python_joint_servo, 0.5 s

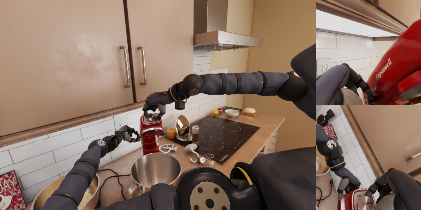R joints 120 -17 -89 72 83 -39 23, 423 361 434, 37 29 -88, 12 93 36, 16, tips 15 25 124, 15 68 126, 7 44 66, -9 40 59, -21 39 53. L joints 140 110 -135 104 130 -28 -14, 508 452 294, 52 -63 -58, -84 -22 -50, 6, tips 15 -32 124, 16 -60 125, 6 -45 63, -10 -43 56, -22 -42 51. Torso joints 813. Camera -154 283 650, 96 8 -28, 7 -100 -5
right.servo_j([2.100, -0.305, -1.545, 1.264, 1.445, -0.684, 0.399])
right.gripper.move(0.016)
right.move_thumb(0.015, 0.025, 0.124)
right.move_index(0.015, 0.068, 0.126)
right.move_middle(0.007, 0.044, 0.066)
right.move_ring(-0.009, 0.040, 0.059)
right.move_little(-0.021, 0.039, 0.053)
left.servo_j([2.442, 1.927, -2.349, 1.818, 2.273, -0.485, -0.249])
left.gripper.move(0.006)
left.move_thumb(0.015, -0.032, 0.124)
left.move_index(0.016, -0.060, 0.125)
left.move_middle(0.006, -0.045, 0.063)
left.move_ring(-0.010, -0.043, 0.056)
left.move_little(-0.022, -0.042, 0.051)
torso.move(0.813)

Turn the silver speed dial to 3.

right.servo_j([2.019, -0.249, -1.558, 1.499, 0.766, -0.787, 1.375])
right.gripper.move(0.001)
right.move_thumb(0.016, 0.036, 0.122)
right.move_index(0.017, 0.055, 0.123)
right.move_middle(0.007, 0.045, 0.063)
right.move_ring(-0.010, 0.042, 0.056)
right.move_little(-0.021, 0.040, 0.051)
left.servo_j([2.442, 1.925, -2.350, 1.818, 2.272, -0.484, -0.248])
left.gripper.move(0.000)
left.move_thumb(0.016, -0.044, 0.121)
left.move_index(0.017, -0.048, 0.121)
left.move_ring(-0.010, -0.043, 0.055)
left.move_little(-0.021, -0.041, 0.051)
